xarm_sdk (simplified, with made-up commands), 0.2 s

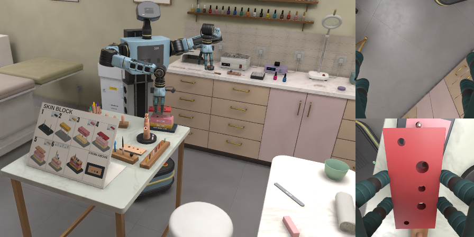R 507 -128 126, -1 0 -100, 86 -50 -1, 50, tips 19 -33 130, 19 33 131, -19 33 131, -19 -33 131. L 424 237 329, 0 0 -100, -97 26 0, 112, tips 19 66 131, 19 -66 131, -19 -66 131, -19 66 131. Base. Camera 1982 -887 809, -78 47 -41, 50 87 4
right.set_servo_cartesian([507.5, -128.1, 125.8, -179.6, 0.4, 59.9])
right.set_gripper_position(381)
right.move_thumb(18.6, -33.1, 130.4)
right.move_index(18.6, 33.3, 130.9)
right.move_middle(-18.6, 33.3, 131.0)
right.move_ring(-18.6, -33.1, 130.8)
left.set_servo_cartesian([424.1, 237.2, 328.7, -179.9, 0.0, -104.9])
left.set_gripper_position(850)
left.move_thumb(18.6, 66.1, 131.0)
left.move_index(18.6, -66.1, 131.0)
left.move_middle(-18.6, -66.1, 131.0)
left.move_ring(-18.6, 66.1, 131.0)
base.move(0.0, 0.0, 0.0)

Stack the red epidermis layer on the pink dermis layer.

right.set_servo_cartesian([519.4, -119.8, 119.7, -179.8, -0.1, 49.2])
right.set_gripper_position(267)
right.move_thumb(18.6, -18.8, 127.4)
right.move_index(18.6, 11.1, 125.9)
right.move_middle(-18.6, 11.2, 125.9)
right.move_ring(-18.6, -10.4, 125.3)
left.set_servo_cartesian([424.1, 237.2, 328.6, -179.9, -0.1, -104.9])
base.move(0.1, 0.1, 0.0)
